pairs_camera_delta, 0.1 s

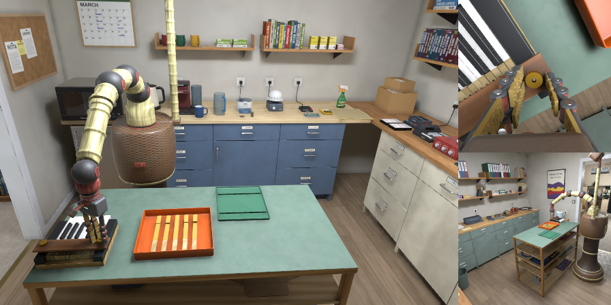R -478 315 1098, -2 90 43, 91 20 -38, 32. Base. Camera 853, 2 -91 -42

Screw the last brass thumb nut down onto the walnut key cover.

position x=+0 y=+0 z=+0 rotation rx=+0.3 ry=-10.6 rz=-4.9 grip=-14 | base forward=+0 left=+0 turn_left=+0.0
